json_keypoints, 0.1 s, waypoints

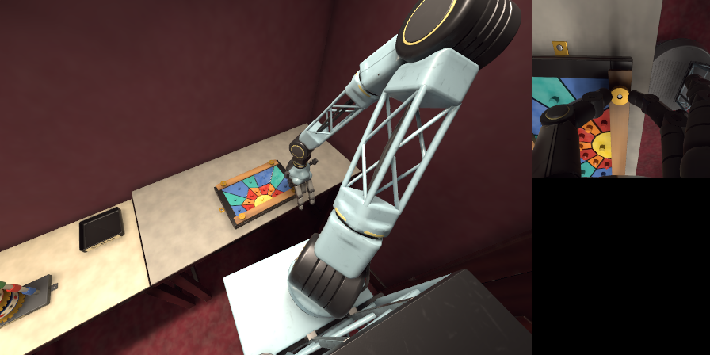R 462 -173 918, 1 0 -100, -100 -9 -1, 22, tips 0 -26 175, 30 98 175, 0 19 177, -30 98 175. Base. Head -24 52. Camera 9 173 1705, 57 -25 -79, -40 -92 0
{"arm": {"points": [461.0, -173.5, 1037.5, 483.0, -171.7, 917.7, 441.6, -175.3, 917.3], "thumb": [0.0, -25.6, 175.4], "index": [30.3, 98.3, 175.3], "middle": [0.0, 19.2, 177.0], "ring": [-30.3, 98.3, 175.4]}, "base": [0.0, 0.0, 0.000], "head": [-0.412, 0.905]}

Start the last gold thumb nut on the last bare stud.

{"arm": {"points": [460.9, -169.8, 1036.0, 474.1, -177.9, 916.3, 451.4, -164.3, 915.8], "thumb": [0.0, -6.1, 168.6], "index": [30.3, 98.2, 175.4], "middle": [0.0, -7.1, 164.4], "ring": [-30.3, 98.2, 175.5]}, "base": [0.0, 0.0, -0.001], "head": [-0.417, 0.905]}
